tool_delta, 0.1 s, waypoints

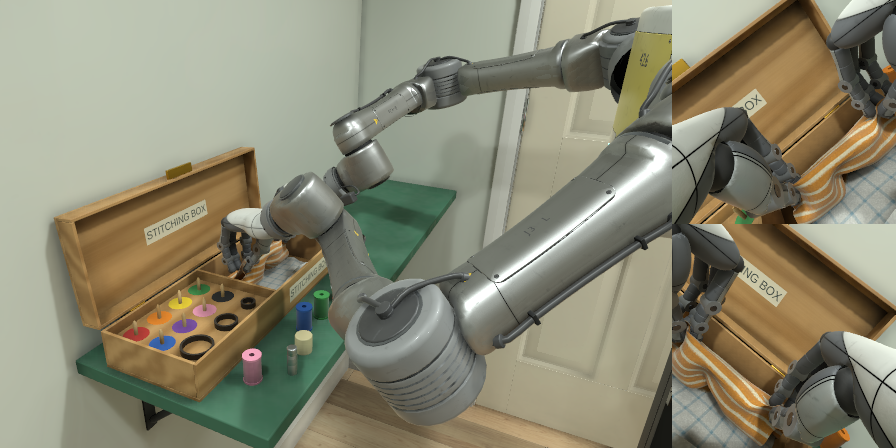R -98 423 932, -32 95 6, -92 -32 23, 0, tips 18 45 133, 24 59 135, 6 59 135, -11 54 132. L -157 422 807, -24 95 20, 77 31 -56, 0, tips 17 -42 135, 26 -54 135, 6 -54 136, -12 -51 132. Base. Camera 498, 1 39 92, 100 -3 0

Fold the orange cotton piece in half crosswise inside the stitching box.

R501490503503500500500t501513495i499492496m500497499r500501500 L502511504498501500500t503478492i497511495m500506497r500499500 B500500500
